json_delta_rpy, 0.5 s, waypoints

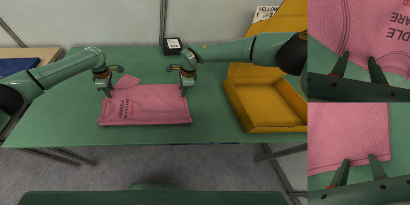R 584 -153 23, 0 -1 -100, 100 2 0, 44. L 574 229 23, -1 0 -100, -100 -4 1, 44. Base. Head 0 54. Camera 164 0 503, 58 0 -81, 0 -100 0

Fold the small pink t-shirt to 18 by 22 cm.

{"right": {"position": {"x": 0.3, "y": -0.1, "z": -7.7}}, "left": {"position": {"x": -0.2, "y": -0.1, "z": -8.3}, "rotation": {"roll": 0.0, "pitch": -0.1, "yaw": 0.0}}, "head": {"pan": -0.2, "tilt": -0.1}}
